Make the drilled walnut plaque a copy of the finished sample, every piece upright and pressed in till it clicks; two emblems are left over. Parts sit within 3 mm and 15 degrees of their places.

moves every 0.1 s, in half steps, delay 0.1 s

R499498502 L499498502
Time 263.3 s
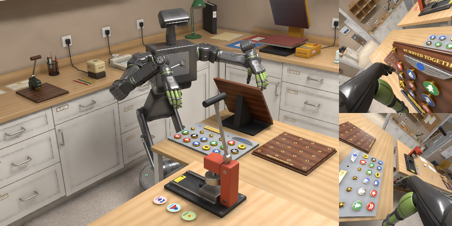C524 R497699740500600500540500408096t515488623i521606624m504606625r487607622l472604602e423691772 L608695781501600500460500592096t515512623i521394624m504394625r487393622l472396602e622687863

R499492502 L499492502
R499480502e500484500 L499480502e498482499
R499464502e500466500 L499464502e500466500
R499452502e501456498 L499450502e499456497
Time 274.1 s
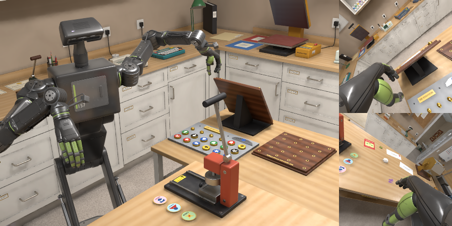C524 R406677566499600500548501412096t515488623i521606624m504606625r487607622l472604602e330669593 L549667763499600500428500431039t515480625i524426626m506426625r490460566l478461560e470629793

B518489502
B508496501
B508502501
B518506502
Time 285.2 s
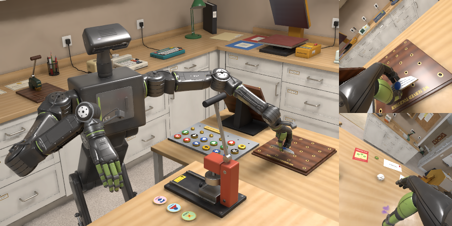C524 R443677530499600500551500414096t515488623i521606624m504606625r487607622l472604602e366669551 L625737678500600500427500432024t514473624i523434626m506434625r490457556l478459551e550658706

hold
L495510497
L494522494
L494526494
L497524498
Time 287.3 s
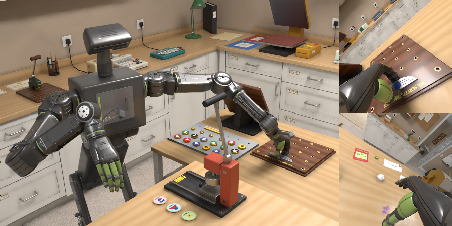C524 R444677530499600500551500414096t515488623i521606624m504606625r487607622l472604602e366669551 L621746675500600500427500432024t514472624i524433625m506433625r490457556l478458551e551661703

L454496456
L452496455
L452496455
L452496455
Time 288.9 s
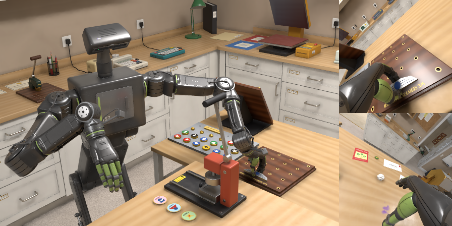C524 R443677530499600500551500414096t515488623i521606624m504606625r487607622l472604602e366669551 L585746639500600500427500432024t514472624i524433625m506433625r490457556l478458551e552663689

L485496489
L495498497
L499498502
L499496502
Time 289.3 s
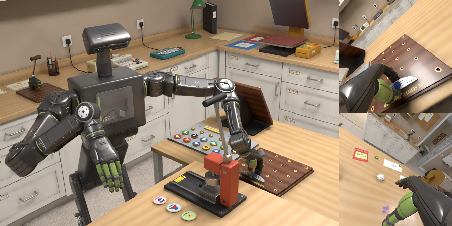C524 R443677530499600500551500414096t515488623i521606624m504606625r487607622l472604602e366669551 L582746636500600500427500432024t514472624i524433625m506433625r490457556l478458551e552664687

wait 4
Lt502485496
hold
hold
Lt501492498i500505499m500504499
Lt499500500i500500501m500500501
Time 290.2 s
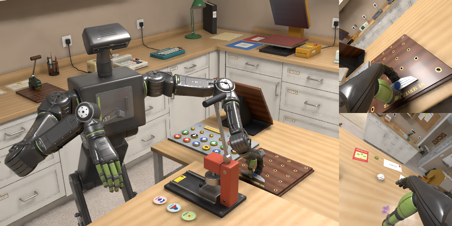C524 R443677530499600500551500414096t515488623i521606624m504606625r487607622l472604602e366669551 L582746636500600500427500432024t514472624i524434625m506433625r490457556l478458551e552664687

Lt500502500i500498500m500498500
Lt500504500i500496500m500496500
Lt500504500i500495499m500495499
L497498501t500504500i500497500m500498500r500501501l500500501
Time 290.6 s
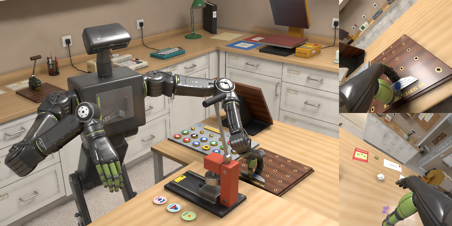C524 R443677530499600500551500414096t515488623i521606624m504606625r487607622l472604602e366669551 L582746636500600500427500432029t514475625i524431626m506431625r490457556l478458551e552664687

Lt501502500m500499500r500502504l501502503
Ll501503504
L497494501r500501506l500501503
L497486501l500500502
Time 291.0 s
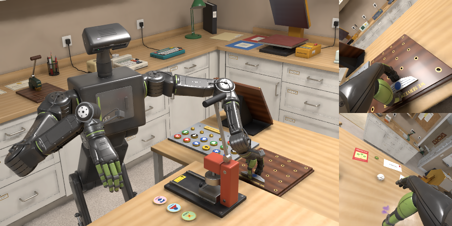C524 R443677530499600500551500414096t515488623i521606624m504606625r487607622l472604602e366669551 L582746636500600500427500432035t514478624i524428626m507428625r490459559l478460554e552664687

L497480501r500500502l500500502
L495482497r500500502
L489488491499500502500r500500502l500500502
L483494486496500503500e501494489
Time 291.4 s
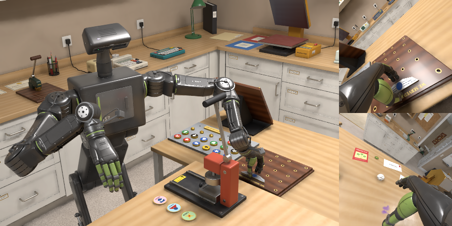C524 R443677530499600500551500414096t515488623i521606624m504606625r487607622l472604602e366669551 L582743636500600500427500432035t514478624i524428626m507428625r490459563l478460556e553663687

L480498487496500503500r500500502l501500502
L484502488
L490506494499500502500r500501501
L495508497l500501501
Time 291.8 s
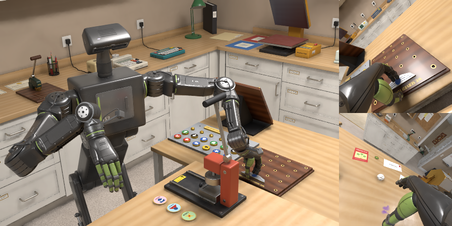C524 R443677530499600500551500414096t515488623i521606624m504606625r487607622l472604602e366669551 L579743633498600498427497432035t514478624i524428626m507428625r490459565l478460558e553663686

L497510501
L497514501
L497518501
L497522501i500499500
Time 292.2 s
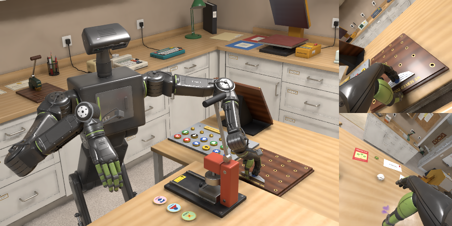C524 R443677530500600500551500414096t515488623i521606624m504606625r487607622l472604602e366669551 L578744632498600498427497431035t514478624i524429625m506428625r490460566l478461559e553663685

L497522501
hold
Li501498501
Lm500498501
Li501497501m500498502
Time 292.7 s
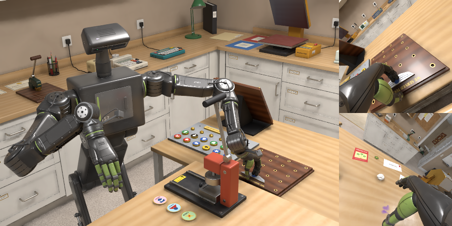C524 R443677530500600500551500414096t515488623i521606624m504606625r487607622l472604602e366669551 L578744633499600498427498431034t514478624i523429624m506429624r490460566l478461559e552664684

L496512500t501502500i501495502m500496502
L496498500m500495502
L498482503t500501500i501495501
L500464509
L492454530i500501499m500501499
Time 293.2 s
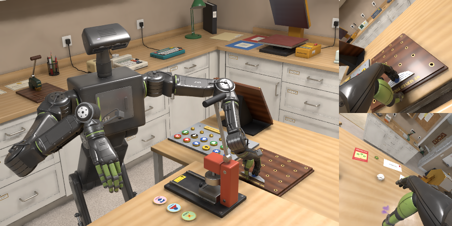C524 R443677530499600500551500414096t515488623i521606624m504606625r487607622l472604602e366669551 L578743632498600498427497432040t515480625i524425626m506425626r490460566l478461559e553663685

L484458562m500502499
L478468593i499502500
L474478612
L473488622501498498500i500501500
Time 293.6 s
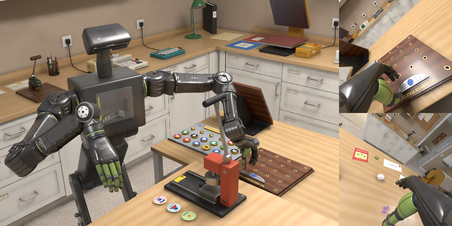C524 R443677530499600500551500414096t515488623i521606624m504606625r487607622l472604602e366669551 L575735644498600498427497432039t515480624i524426625m506426625r490460566l478461559e552659700

L473494627
L470496628
L470498628e438474607
L471498626503498499500e428476604
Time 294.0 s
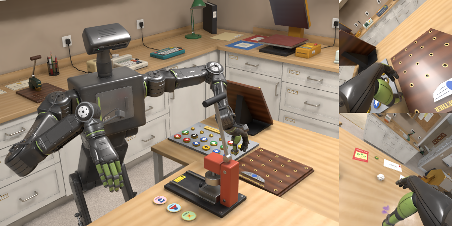C524 R443677530499600500551500414096t515488623i521606624m504606625r487607622l472604602e366669551 L569733672498600498428497431038t515480624i524427625m506426625r490460566l478461559e542654725

L471498626
L471498626
L470498628500498500500
L471496626501498498500
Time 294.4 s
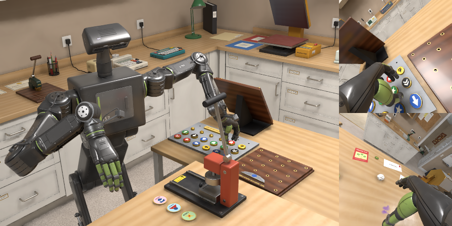C524 R443677530499600500551500414096t515488623i521606624m504606625r487607622l472604602e366669551 L563734700499600499428498431038t515480624i524427625m506426625r490460566l478461559e524647745

L471496626e398458551
L471498626501498498500e400462540
L471500626e414450523
L472502624e451430498
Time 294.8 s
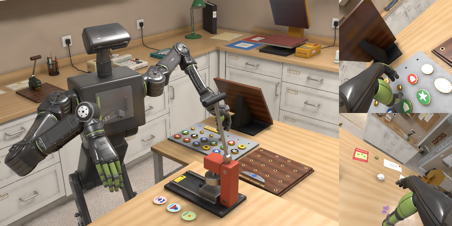C524 R443677530499600500551500414096t515488623i521606624m504606625r487607622l472604602e366669551 L557733727499600499429499430038t515480624i524427625m506426625r490460566l478461559e502637757

L473504618501498498500e486424481
L477506602e506442476
L483510580e501476489
L489514553e494502503
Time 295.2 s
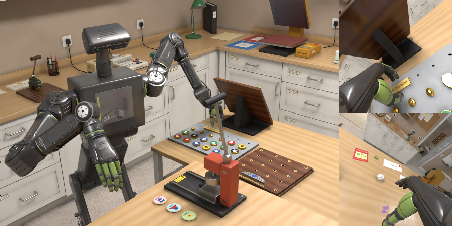C524 R443677530500600500551500414096t515488623i521606624m504606625r487607622l472604602e366669551 L552734751500600499429500429038t515480624i524427625m506426625r490460566l478461559e496623755

L494518524
L497514505
hold
hold
